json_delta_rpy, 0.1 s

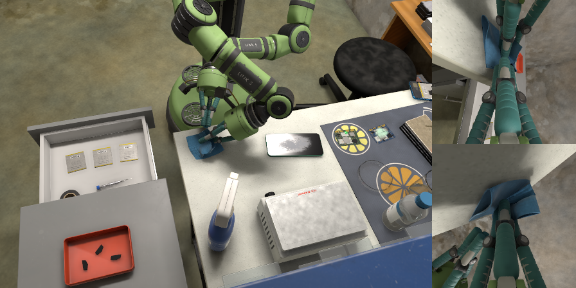R 557 -241 279, -9 -77 -63, 96 -23 14, 6. L 508 -226 287, 89 -35 -29, 28 -11 96, 2. Camera 1010 -369 1051, -48 17 -86, 25 97 5

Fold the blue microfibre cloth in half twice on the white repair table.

{"right": {"grip": 0.00}, "left": {"position": {"x": 4.0, "y": -11.4, "z": 4.4}, "rotation": {"roll": 0.6, "pitch": 1.6, "yaw": -1.6}, "grip": 0.00}}
